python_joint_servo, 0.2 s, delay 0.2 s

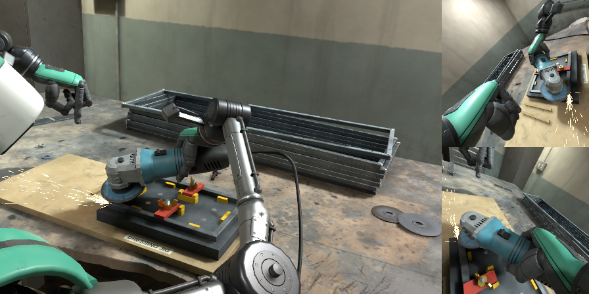R joints 98 21 -52 80 82 -74 0, 643 35 121, -9 23 -97, 59 79 14, 26, tips 22 28 122, 19 75 124, 4 62 123, -12 64 120, -27 68 109. L joints 137 83 -88 111 107 -63 -4, 560 278 205, 19 -14 -97, -79 56 -24, 0, tips 21 -44 80, 18 -45 124, 6 -44 74, -10 -40 66, -23 -38 60. Torso joints 75. Base. Camera 6 -509 500, 77 53 -35, 59 -80 7
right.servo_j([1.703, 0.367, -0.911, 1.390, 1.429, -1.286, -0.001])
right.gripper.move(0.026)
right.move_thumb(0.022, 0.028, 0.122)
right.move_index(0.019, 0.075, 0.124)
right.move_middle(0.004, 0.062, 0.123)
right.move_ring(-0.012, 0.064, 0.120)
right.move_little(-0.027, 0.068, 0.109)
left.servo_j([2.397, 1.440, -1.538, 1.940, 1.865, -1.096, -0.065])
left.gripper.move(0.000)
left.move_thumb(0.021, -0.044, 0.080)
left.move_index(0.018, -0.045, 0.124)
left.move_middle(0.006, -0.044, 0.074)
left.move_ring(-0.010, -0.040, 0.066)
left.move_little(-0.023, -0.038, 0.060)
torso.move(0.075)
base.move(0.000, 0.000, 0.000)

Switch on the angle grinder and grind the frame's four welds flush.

right.servo_j([1.705, 0.370, -0.908, 1.397, 1.430, -1.284, -0.001])
right.gripper.move(0.011)
right.move_thumb(0.021, 0.064, 0.106)
right.move_index(0.019, 0.050, 0.118)
right.move_middle(0.004, 0.058, 0.121)
right.move_little(-0.026, 0.068, 0.109)
left.servo_j([2.398, 1.443, -1.538, 1.943, 1.865, -1.097, -0.064])
left.move_index(0.017, -0.047, 0.124)
left.move_ring(-0.010, -0.040, 0.067)
